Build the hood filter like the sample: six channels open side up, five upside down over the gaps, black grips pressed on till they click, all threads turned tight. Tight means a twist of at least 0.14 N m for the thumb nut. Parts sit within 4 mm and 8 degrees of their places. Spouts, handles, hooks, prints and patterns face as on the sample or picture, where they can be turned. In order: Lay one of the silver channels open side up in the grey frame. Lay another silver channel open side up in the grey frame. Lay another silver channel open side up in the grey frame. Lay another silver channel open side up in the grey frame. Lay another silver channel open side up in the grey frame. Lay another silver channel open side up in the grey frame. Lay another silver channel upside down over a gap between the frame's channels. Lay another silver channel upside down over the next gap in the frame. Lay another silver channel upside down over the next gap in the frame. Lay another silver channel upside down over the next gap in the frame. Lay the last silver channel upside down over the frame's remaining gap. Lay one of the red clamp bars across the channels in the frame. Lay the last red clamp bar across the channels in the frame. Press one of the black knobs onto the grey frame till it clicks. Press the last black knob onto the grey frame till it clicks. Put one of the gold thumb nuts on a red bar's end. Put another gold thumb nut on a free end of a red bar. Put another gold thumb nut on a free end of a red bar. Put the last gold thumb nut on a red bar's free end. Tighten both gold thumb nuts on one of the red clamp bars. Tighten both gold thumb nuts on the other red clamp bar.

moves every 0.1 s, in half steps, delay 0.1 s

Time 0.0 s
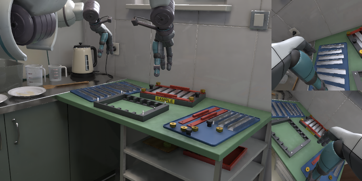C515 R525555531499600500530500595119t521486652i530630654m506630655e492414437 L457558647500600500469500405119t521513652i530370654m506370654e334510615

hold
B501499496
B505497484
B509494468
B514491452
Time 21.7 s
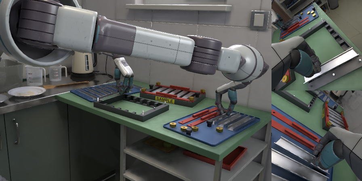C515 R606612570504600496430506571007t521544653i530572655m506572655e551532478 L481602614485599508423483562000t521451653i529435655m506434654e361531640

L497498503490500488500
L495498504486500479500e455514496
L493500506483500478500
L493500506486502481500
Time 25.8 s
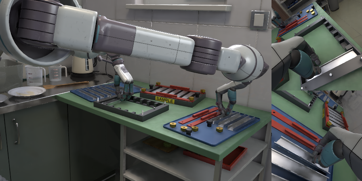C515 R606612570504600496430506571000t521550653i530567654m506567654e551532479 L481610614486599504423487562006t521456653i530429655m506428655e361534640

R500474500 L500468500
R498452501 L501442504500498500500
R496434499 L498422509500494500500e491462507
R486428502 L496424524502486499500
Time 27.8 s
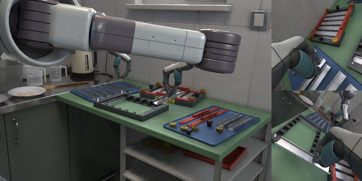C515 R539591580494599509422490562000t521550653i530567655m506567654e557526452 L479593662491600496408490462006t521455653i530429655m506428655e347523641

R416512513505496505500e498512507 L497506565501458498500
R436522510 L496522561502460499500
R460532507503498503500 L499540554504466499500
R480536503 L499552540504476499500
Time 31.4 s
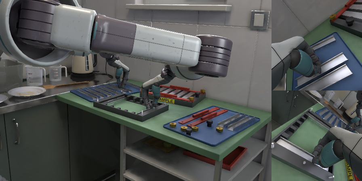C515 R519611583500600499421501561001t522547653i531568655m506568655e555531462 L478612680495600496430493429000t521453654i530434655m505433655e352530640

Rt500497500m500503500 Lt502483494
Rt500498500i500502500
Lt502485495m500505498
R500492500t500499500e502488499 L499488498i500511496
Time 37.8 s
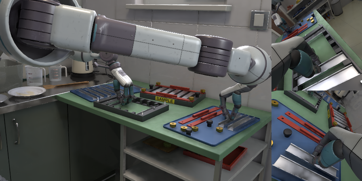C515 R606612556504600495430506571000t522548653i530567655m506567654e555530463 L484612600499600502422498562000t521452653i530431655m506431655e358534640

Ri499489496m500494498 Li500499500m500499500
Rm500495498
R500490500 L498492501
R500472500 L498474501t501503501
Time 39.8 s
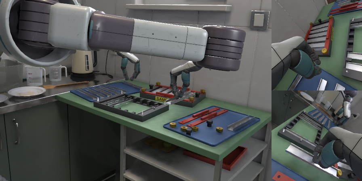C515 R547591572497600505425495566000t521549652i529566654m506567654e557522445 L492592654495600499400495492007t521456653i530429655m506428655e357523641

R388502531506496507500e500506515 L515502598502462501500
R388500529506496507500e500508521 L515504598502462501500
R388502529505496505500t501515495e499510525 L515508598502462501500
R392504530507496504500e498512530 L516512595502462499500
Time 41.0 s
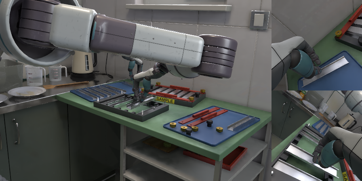C515 R505601583490599511422485561000t521549653i529566654m506567654e556530455 L498603695494600496420493441007t521456653i530429655m506428655e375526640

hold
hold
hold
R502504499503500503500
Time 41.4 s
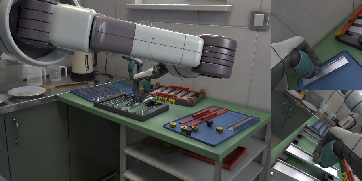C515 R505601583490599512422485561000t521549653i529566654m506567654e556530455 L498604696494600496420493441007t521456653i530429655m506428655e375526640

R502510499504500507500
R501516498504500507500 L501500498
R499516498 L503500497
R499512498 L505500495
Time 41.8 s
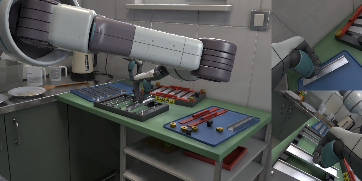C515 R505603583487598514423481561000t521549653i529566654m506567654e555533454 L498604695494600496420493441007t521456653i530429655m506428655e375526640

R498506499 L506500492
R498506499497500503500 L509500487
R502508499493500506500 L510500485
R506508500 L514500484
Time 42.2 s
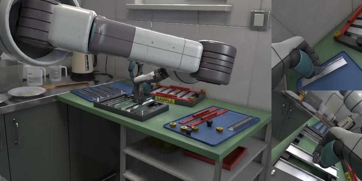C515 R505605582486598513423481561000t521549653i529566654m506567654e555534454 L499604694494600496420493441007t521456653i530429655m506428655e376526640

R506508498498500499500 L514500484
R499510502493500491500 L509500489
R493516506487500485500 L503500495
R488522510481500478500e504462551
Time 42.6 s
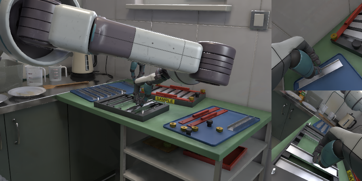C515 R506607582486599510423483562000t521549653i529566654m506567654e555534455 L502604691494600496420493441007t521456653i530429655m506428655e377527640

R490526507481500476500e502458558
R493518506487500483500
hold
R501500498
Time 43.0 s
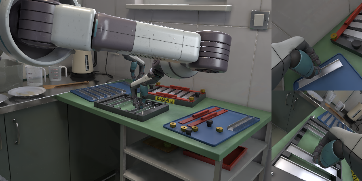C515 R504611583500600498422501562000t521549653i529566654m506567654e555528465 L501604691494600496420493441007t521456653i530429655m506428655e377527640

hold
hold
R500500500500498500500t500507498i500495498m500497499
Rt500499500i500499500m500499500
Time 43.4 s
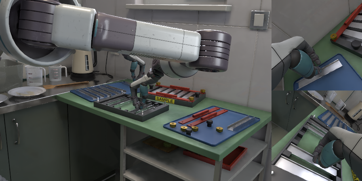C515 R505611583500600498422501563000t521549653i529566654m506567654e555527465 L502604691494600496420493441007t521456653i530429655m506428655e377527640

Ri500501500m500501500
R500500500 L499498502
Rt500500499i500501500m500502500 L495500505
Rt500499500i500501500 L494500508
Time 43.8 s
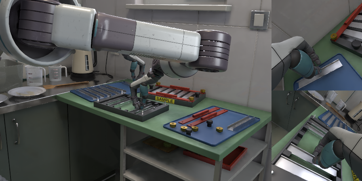C515 R504611583500600498421501562000t521547653i529567655m505568654e555528465 L501604691494600496420493441007t521456653i530429655m506428655e377527640

Rt500498500i500503500m500503500 L491500511
Rt500498500 L490500515
L488500516
R500498500i500502500m500501500 L488500516
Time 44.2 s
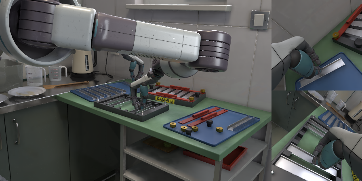C515 R504611583500600498421501562004t521545653i529570655m505570654e555528465 L500604693494600496420493441007t521456653i530429655m506428655e376527640

R500480500
R502458499 L497500505
R508432498500502500500t500500501e507464488
R521420492e507456481 Le501492502
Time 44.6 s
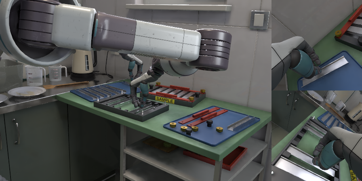C515 R505607583501600498421501562006t521545653i529572655m505571654e555526465 L498604695494600496420493441007t521456653i530429655m506428655e375527640

R551428484e508462469
R582448473500502500500
R604474465498504501500
R612492462498504499500e503498451
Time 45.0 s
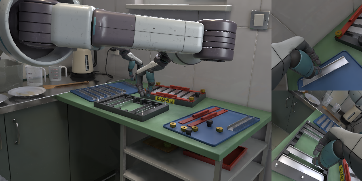C515 R514594580501600499422502563007t521545653i529572655m505571654e557519459 L498604695495600496420493441007t521456653i530429655m506428655e375526640

R612502462498504499500e501498460
R611500465e501498466
R611498465499504498500e500502471
R610500463e501498473
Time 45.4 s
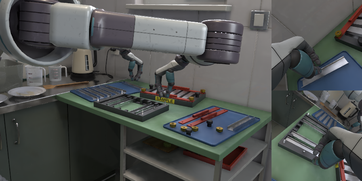C515 R536593573501600498424502565007t521545654i529572655m505571654e557519449 L498604695495600496420493441007t521456653i530429655m506428655e375526640

R612500462499504498500e500498479
R612502462498504499500e500498484
R611498465e500498492
R610498463499504496500e501500498
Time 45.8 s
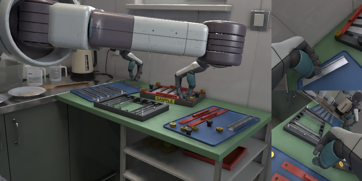C515 R559593565501600497426503567007t521545654i529572655m505571654e557519445 L498604695494600496420493441007t521456653i530429655m506428655e375526640

R610500463499504496500e501502502
R610500463e501502510
R610502463498504499500e502502520
R611502465497504497500e498502523
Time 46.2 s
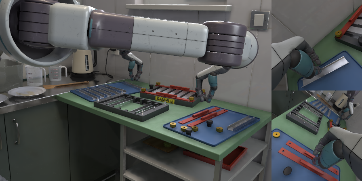C515 R581592558502600497427504568007t521545654i529572655m505571654e557520445 L498603695495600496420493441007t521456653i530429655m506428655e375526641

R611504465499504496500e501502533
R607512466e500506544
R595536467497504497500
R577548477
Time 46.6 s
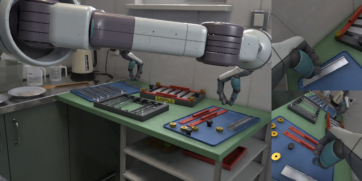C515 R604594551503600497429504570007t521545654i529572655m505571654e557521451 L498604695494600496420493441007t521456653i530429655m506428655e375526640

R544552488
R518540497
R501522502
hold
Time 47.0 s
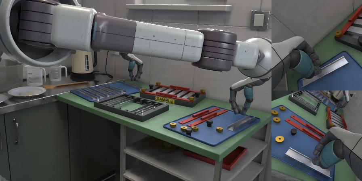C515 R614603547503600496430505571007t521545654i529572655m505571654e556526459 L498604695494600496420493441007t521456653i530429655m506428655e375526640

R498500501
hold
hold
hold
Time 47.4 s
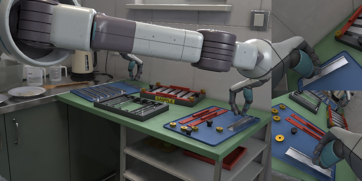C515 R614603547504600495430506571007t521545654i529572655m505571654e556526459 L498604695494600496420493441007t521456653i530429655m506428655e375526640

R500516500 L500512500
R500532500 L498522501
R501540502 L498528499
R501532502 L500524500
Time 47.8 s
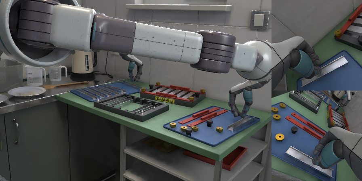C515 R614608547504600495430506571007t521545654i529572655m505571654e555529461 L498606695494600496420493441007t521456653i530429655m506428655e376528640

R501522502 L501518498
R500518500 L499512498
R500510500e499498504 L496506495
L492504494
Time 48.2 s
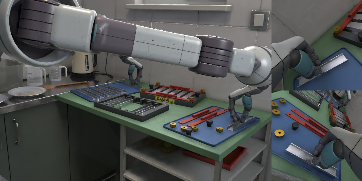C515 R614612548504600495429506571007t521545654i529572655m505571654e555531462 L498610695494600496420493441007t521456653i530429655m506428655e376529640

L490500493
L488500493
L493504496
Rt501499500 L498508499
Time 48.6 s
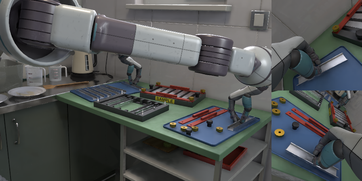C515 R614612548504600495430506571007t521545654i529572655m505571654e555530462 L496610694494600496420493441007t521456653i530429655m506428655e373529640

L502510501
L502510501
L502506501
hold
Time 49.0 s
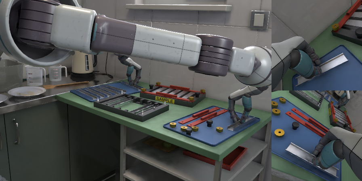C515 R614612548504600495430506571007t521544653i529572655m505571654e555530462 L496612694494600496420493441007t521456653i530429655m506428655e374530640

hold
hold
Lt500498500i500502500m500503500
Lt500494500i500505500m500506500
Li500505500
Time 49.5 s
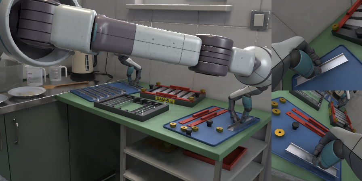C515 R614612548504600495430506571007t522544653i529572655m505571654e555530462 L496612694494600496420493441005t521455653i530430655m506429655e374530640

Lt500495500i500505500m500505500
Lt500496499i500502499m500502499
Lt501490496i499506497m501504497
Lt502483493i499509495m501505496
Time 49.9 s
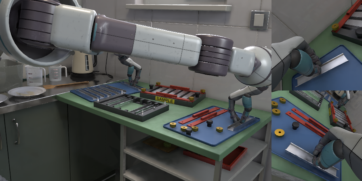C515 R614612548504600495430506571007t522544653i529572655m505571654e555530462 L496612694494600496420493441000t521452654i530433655m505433655e374530640

Lt502483493i499511496m501506497
L500496500t502483494
L500480500i500511496
L500458500e493474504
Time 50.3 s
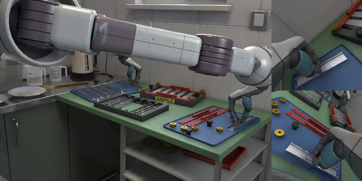C515 R614612548504600495430506571007t522544653i529572655m505571654e555530462 L496611694494600496420493441000t522450653i530433655m506433654e374530640

Rt500501500 L499430498
L500414492500502500500
L498418463499512498500
L496438433499524496500
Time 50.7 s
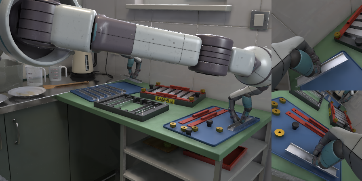C515 R614612548504600495430506571007t522544653i529572655m505571654e555530462 L496597693495600497419494442000t522451653i530434654m506433655e371524641

Rt499500500 L494466406500534494500e451488503
L496486395500540494500e452496501
L496498389500542494500e456500500
L496504389498542494500
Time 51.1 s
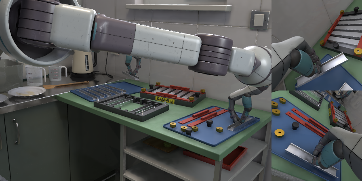C515 R614612548504600495430506571007t521545653i529572655m505571654e555530462 L495591674498600499407498462000t522451653i530434654m506433655e362521642

L495502387498540492500
L495502387498542492500
Rt500499500 L493502388498542492500
L494502390498542494500e485506498
